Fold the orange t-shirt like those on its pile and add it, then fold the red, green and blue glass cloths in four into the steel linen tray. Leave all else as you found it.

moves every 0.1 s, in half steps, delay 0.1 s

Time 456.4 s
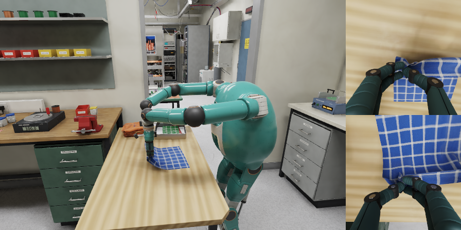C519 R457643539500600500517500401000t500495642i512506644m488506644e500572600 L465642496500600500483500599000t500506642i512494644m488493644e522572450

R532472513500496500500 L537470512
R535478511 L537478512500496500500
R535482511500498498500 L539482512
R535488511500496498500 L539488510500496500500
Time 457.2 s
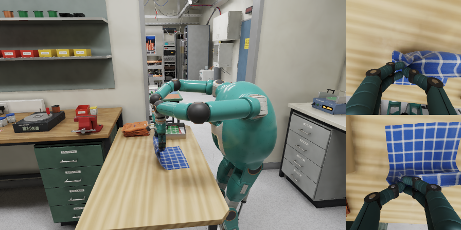C519 R472635544500600500521500402000t500495642i512506644m488506644e501566612 L481634501499600500479500598000t500506642i512494644m488493644e525566443

R541522508 L541522508
R539524508 L539524508
R539526508 L539526508
R539530508 L539528508
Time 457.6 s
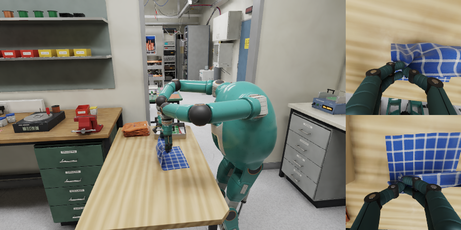C519 R481639546500600500521500402000t500495642i512506644m488506644e502568616 L490638503500600500479500598000t500506642i512494644m488493644e526567440

R535530507 L537530508
R533532509 L535532507
R533536509 L533534507
R531534507e501510504 L531534507
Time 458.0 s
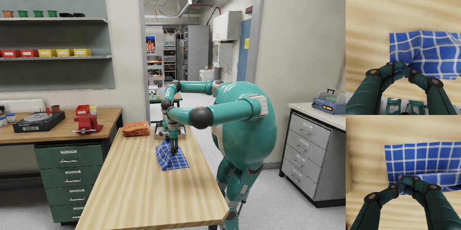C519 R489646547500600500521500402000t500495642i512506644m488506644e503571619 L498645505500600500479500598000t500506642i512494644m488493644e527571439

R527532506 L529532507
R523528506 L526528504
R523528506 L523526506
R522524503 L521524505
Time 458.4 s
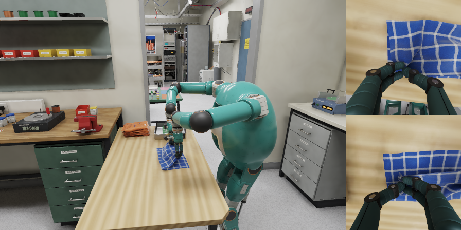C519 R495653549500600500521500402000t500495642i512506644m488506644e503574620 L504652506500600500479500598000t500506642i512495644m488493644e527575439

R522522503 L522522503
R517520505 L518520503
R516516504 L516516504
R510510502 L508510501e500500502
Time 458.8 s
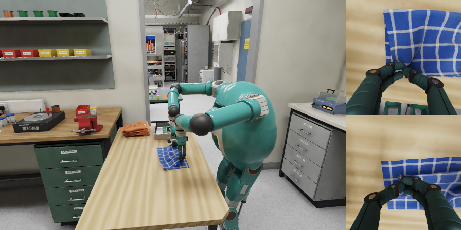C519 R500658550500600500521499402000t500495642i512506644m488506644e504577621 L509657507500600500479500598000t500506642i512494644m488493644e527578439

hold
L500500500
hold
hold
hold
